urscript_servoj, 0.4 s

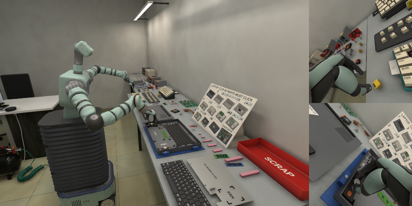R joints 33 63 -17 111 70 -83 60, 543 -327 35, 2 0 -100, 100 3 2, 11, tips 13 27 105, 18 51 106, 3 50 106. L joints 40 98 -43 87 84 -55 67, 524 589 72, 0 1 -100, -83 -55 0, 17, tips 13 -19 104, 13 -60 105, 5 -37 63. Torso joints 179. Base. Camera 317 -1350 534, 23 92 -32, 97 -25 -3
servoj([0.5680, 1.1030, -0.3024, 1.9331, 1.2248, -1.4563, 1.0512]) # right
rq_move(221) # right
set_thumb([0.013, 0.027, 0.105]) # right
set_index([0.018, 0.051, 0.106]) # right
set_middle([0.003, 0.050, 0.106]) # right
servoj([0.7066, 1.7033, -0.7560, 1.5267, 1.4632, -0.9568, 1.1638]) # left
rq_move(202) # left
set_thumb([0.013, -0.019, 0.104]) # left
set_index([0.013, -0.060, 0.105]) # left
set_middle([0.005, -0.037, 0.063]) # left
set_torso([0.179])
set_base([0.000, 0.000, 0.0000])

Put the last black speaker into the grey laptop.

servoj([0.5666, 1.1014, -0.3029, 1.9335, 1.2210, -1.4540, 1.0505]) # right
rq_move(180) # right
set_thumb([0.012, 0.019, 0.105]) # right
set_index([0.018, 0.058, 0.106]) # right
set_middle([0.003, 0.057, 0.106]) # right
rq_move(200) # left
set_thumb([0.013, -0.018, 0.104]) # left
set_middle([0.005, -0.037, 0.062]) # left
set_base([0.000, 0.000, -0.0002])
